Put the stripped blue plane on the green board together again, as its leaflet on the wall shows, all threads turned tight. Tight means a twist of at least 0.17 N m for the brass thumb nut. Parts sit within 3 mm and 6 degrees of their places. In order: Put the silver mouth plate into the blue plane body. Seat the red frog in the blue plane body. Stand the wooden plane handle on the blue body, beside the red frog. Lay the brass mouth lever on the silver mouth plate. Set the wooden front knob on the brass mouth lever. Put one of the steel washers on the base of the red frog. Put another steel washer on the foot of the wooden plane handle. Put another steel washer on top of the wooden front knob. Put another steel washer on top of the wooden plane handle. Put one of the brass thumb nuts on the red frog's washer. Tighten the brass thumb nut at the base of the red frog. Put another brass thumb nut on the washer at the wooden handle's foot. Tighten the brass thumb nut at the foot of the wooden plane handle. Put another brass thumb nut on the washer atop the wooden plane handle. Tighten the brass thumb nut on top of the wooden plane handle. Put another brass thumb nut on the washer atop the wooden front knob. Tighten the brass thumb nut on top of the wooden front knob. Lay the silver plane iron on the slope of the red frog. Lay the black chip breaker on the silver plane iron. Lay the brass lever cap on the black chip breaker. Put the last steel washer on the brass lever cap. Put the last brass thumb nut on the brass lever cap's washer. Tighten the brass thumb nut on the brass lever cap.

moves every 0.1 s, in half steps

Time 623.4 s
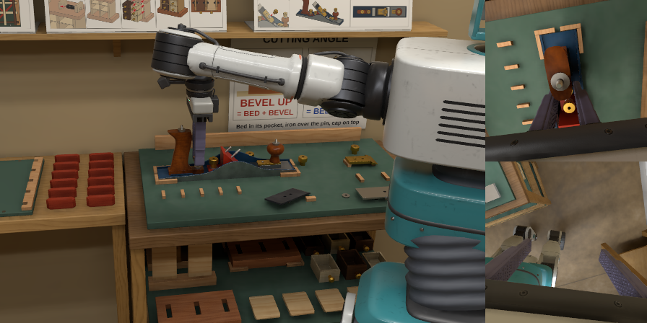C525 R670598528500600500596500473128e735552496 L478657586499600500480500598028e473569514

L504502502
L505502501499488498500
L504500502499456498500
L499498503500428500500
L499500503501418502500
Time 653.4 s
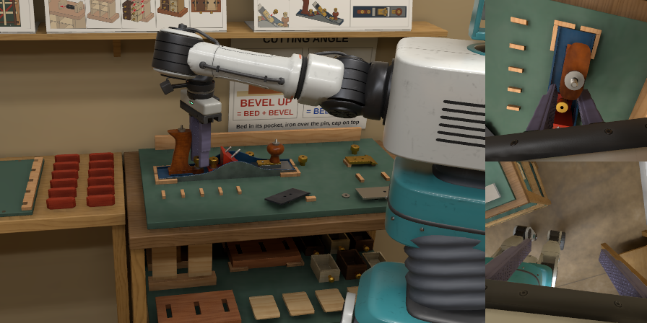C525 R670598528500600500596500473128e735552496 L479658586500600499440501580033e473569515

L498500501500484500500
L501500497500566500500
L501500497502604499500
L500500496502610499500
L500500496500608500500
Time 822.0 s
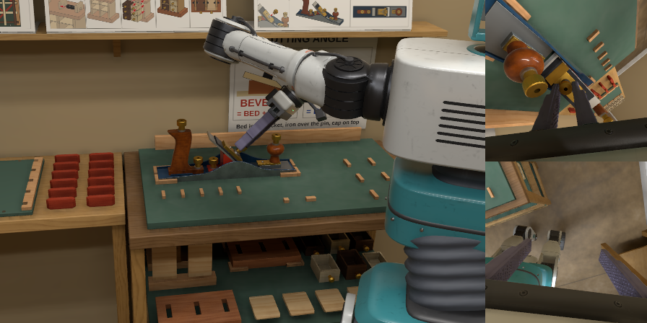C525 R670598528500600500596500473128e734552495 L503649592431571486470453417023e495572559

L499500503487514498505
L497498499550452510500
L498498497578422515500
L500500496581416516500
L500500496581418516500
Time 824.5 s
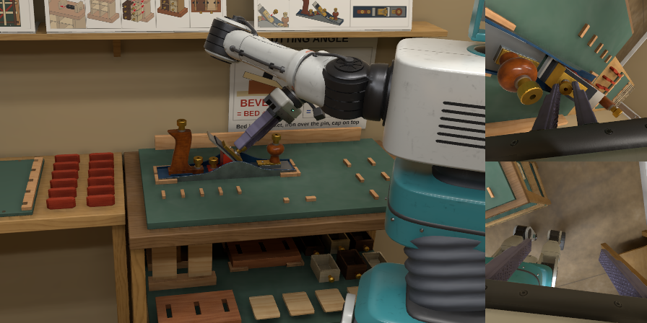C525 R670598528500600500596500473128e734552495 L503649592431571486459445427023e495572559

L497498499550452510500
L498498497576422516500
L500500496582416515500
L500500496583416516500e499504498
L501500495581418516500
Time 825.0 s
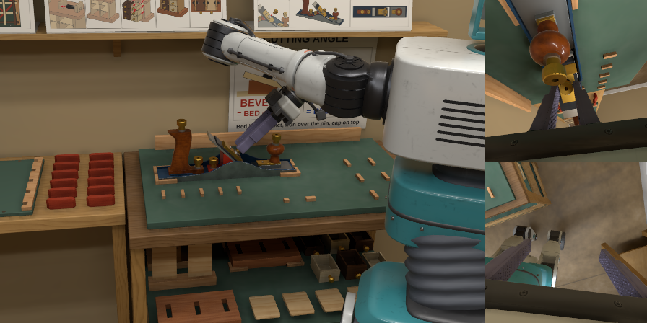C525 R670598528500600500596500473128e734552495 L503649591431571486521502402027e494574558

L502500496581418516500
L502500496581416516500
L502502496580418514500
L502502499568430514490
L500502500511486503500e505494504
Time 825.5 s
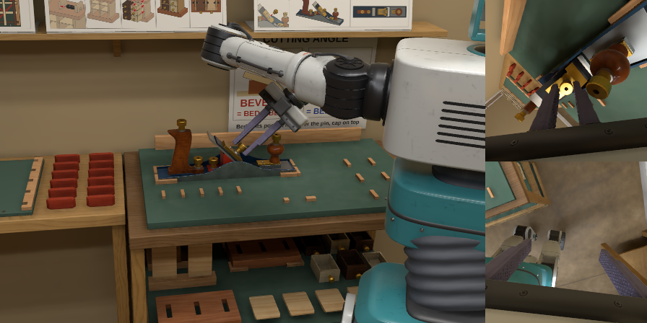C525 R670598528500600500596500473128e734552495 L503649591430571487570563467027e493577558

L499500503450550490500
L498496504424578484500
L497498502419582484500
L496498505420582486500
L496498505420582486500
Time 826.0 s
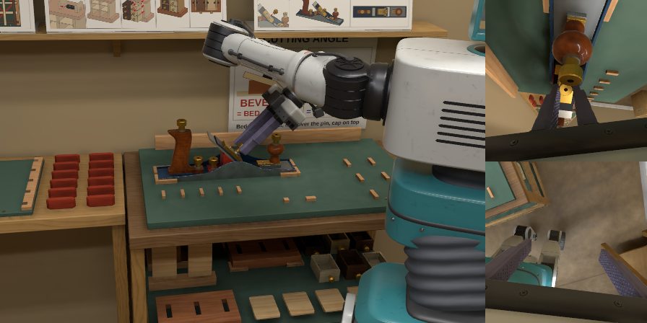C525 R670598528500600500596500473128e734552495 L503649591431571486532512406023e494574558

L496498505422582485500e504488502
L499498505420582486500
L499500505419584484500
L499500505432572486510
L498498504490512499504
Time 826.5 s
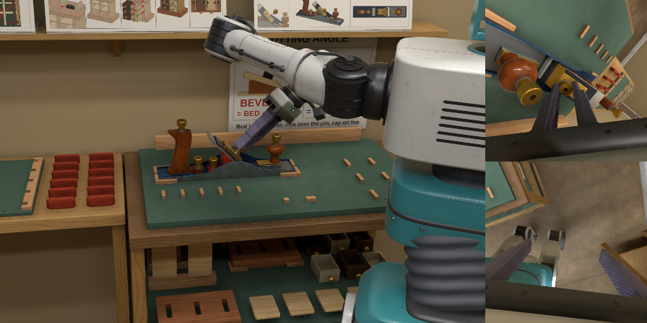C525 R670598528500600500596500473128e734552495 L503649592431571486459445428023e495572559

L496496500550450510500
L497496499576424516500e495502496
L500500496582418517500
L500500496582416517500
L500500496581416516500
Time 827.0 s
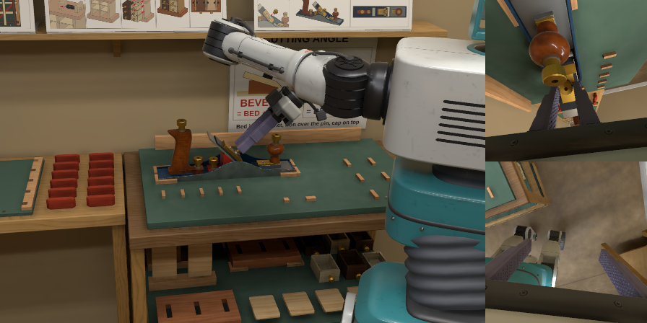C525 R670598528500600500596500473128e734552495 L503648591430570486521502402027e494574558

L501500495581418516500e495506496
L502502496581418516500
L503502498581418516500
L503502498570428513490
L500500500513488502500e504496502
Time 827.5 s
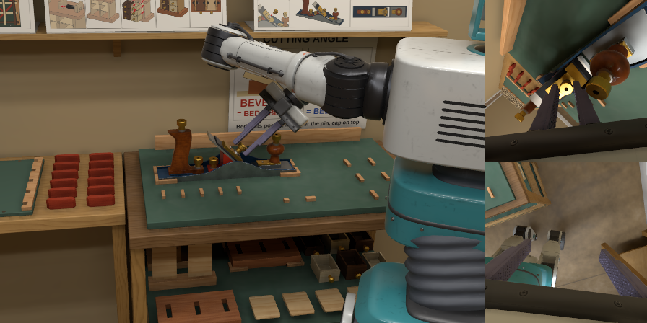C525 R670598528500600500596500473128e734552495 L504649591431571486571563467027e493577558

L498500501451550491500
L498498504425578486500
L496498505419582484500
L496498505419582484500
L499498505419582484500e504486502
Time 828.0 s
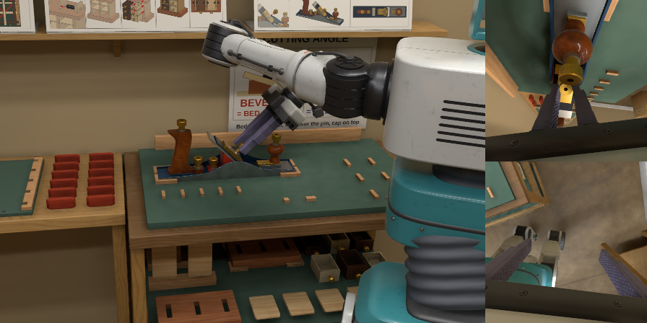C525 R670598528500600500596500473128e735552495 L503649591431571486532512406023e493575558

L499498505419582484500
L499500505420584486500
L499500505420584486500
L500500504430572487510
L499498503487512498504
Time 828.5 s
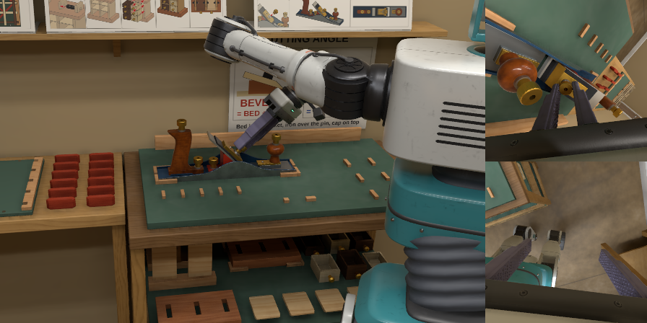C525 R670598528500600500596500473128e734552495 L503649592431571486458445428023e495573559

L497498499550450510500e500500500
L498496497578422515500
L500498496583416516500
L500500496581416516500
L500500496581418516500e499502498
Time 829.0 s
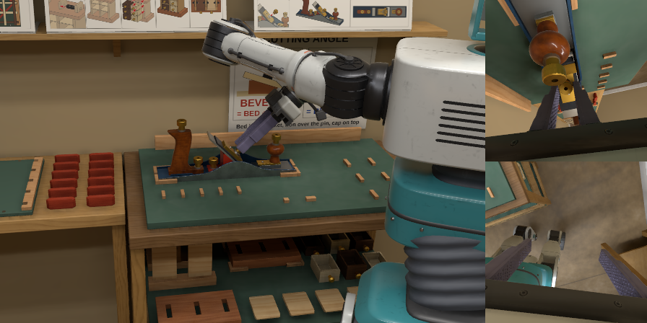C525 R670598528500600500596500473128e734552495 L503648591431571486521502402027e493574558

L501502495581418516500
L502502496581418516500
L503502498581416516500
L503502498575422514500
L502502499546452508500
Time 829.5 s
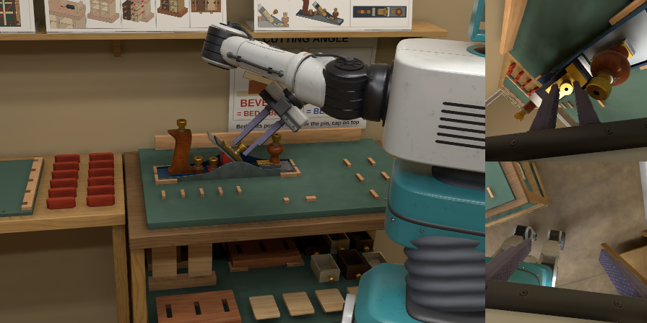C525 R670598528500600500596500473128e734552495 L503649591431571487571564470027e493576558

L500502500515484503500
L500500500
hold
L500500500493506500490
L498498501464536493500
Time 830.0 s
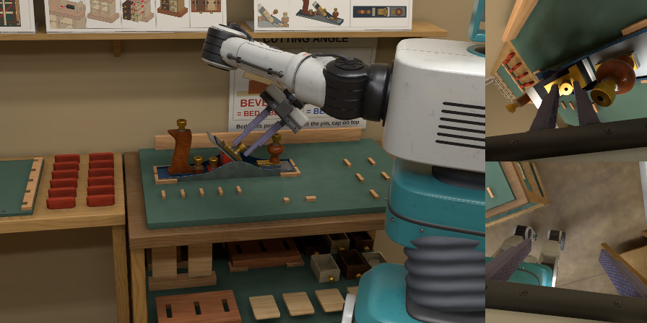C525 R670598528500600500596500473128e734552495 L503649590430571486572566477027e493577558

L497498502435566487500e504488502
L497498502422580485500
L498498504419582484500
L499498505419582484500
L499498505421582483500
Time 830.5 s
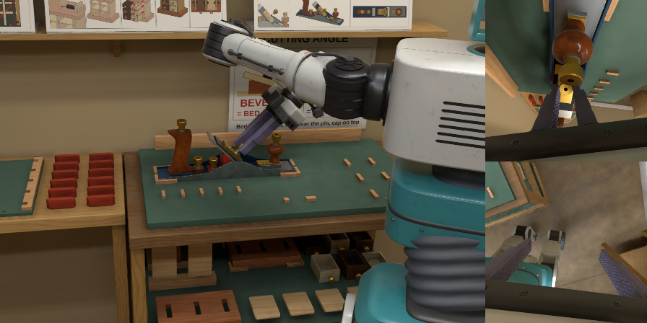C525 R670598528500600500596500473128e734552495 L503649591431571486532512406023e494574558

L499498505419582484500e505490504
L499500505420584486500
L500500504420584486500
L500500504432572486510
L499498503489512497504
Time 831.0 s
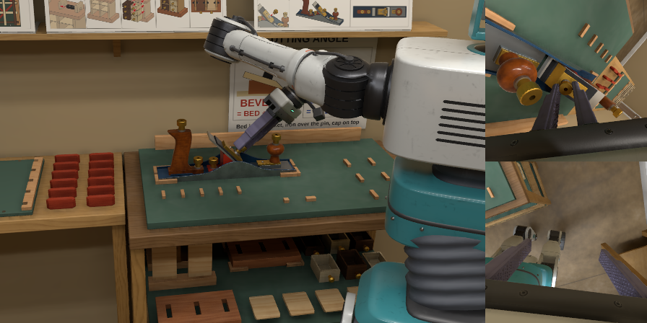C525 R670598528500600500596500473128e735552495 L503649592431571486459445428023e495573559

L499496498550450510500e499498498
L499496498576422516500
L500500496581418516500
L500502496581418516500
L501500495581418516500
